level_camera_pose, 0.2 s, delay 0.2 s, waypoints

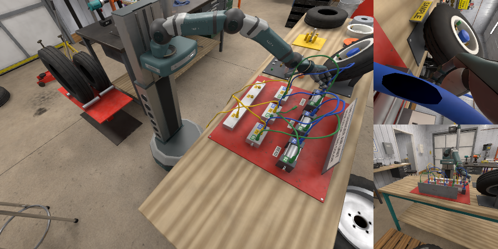R 676 610 704, 51 60 -62, 83 -13 55, 2, tips 14 36 125, 25 55 126, 6 51 125. Base. Camera 1570, -7 78 62, 100 8 0
R669653426551560438583487555002t500500500i500500500m500500500 B500500500

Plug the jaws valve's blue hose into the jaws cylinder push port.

R669656426550561438583487554000t503522492i496489496m499492496
